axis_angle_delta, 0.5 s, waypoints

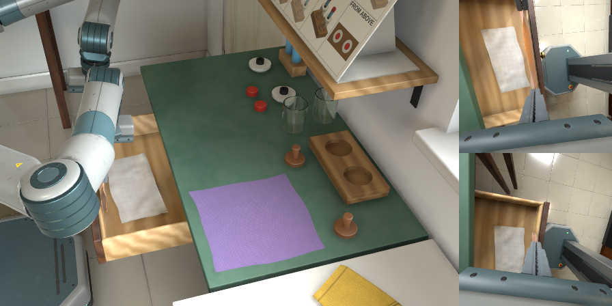R 394 -252 849, -17 0 -99, -99 0 17, 2. L 395 -45 849, -17 1 -99, -99 0 17, 2. Base. Camera 419 -1204 1720, 22 72 -66, 96 -28 1

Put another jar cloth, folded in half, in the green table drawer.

right position: -0.3 0.0 -3.1; rotation: 0.35 0.92 0.16 0.1; gripper: 0.0
left position: -0.3 0.1 -3.1; rotation: -0.79 0.61 0.05 0.5; gripper: 0.0
